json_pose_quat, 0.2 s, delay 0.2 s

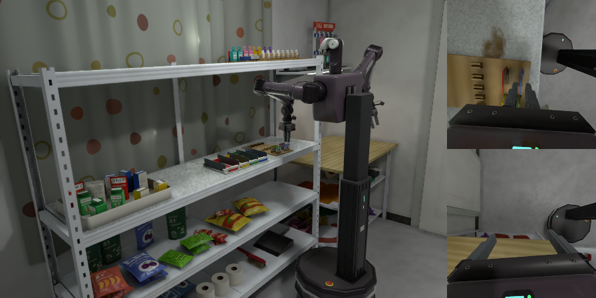R 72 -591 126, -29 -9 -95, -20 98 -4, 110. L 388 30 82, 0 0 -100, -100 1 0, 16. Base. Camera -1055 1798 633, 74 -62 -26, -65 -76 -5
{"right": {"position": [0.072, -0.591, 0.126], "rotation": [0.148, 0.097, -0.984, 0.033], "gripper": 0.110}, "left": {"position": [0.388, 0.030, 0.082], "rotation": [0.001, -0.705, 0.709, 0.000], "gripper": 0.016}, "base": [0.000, 0.000, 0.000]}

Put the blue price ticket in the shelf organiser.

{"left": {"position": [0.388, 0.032, 0.073], "rotation": [0.001, -0.706, 0.708, 0.000]}}
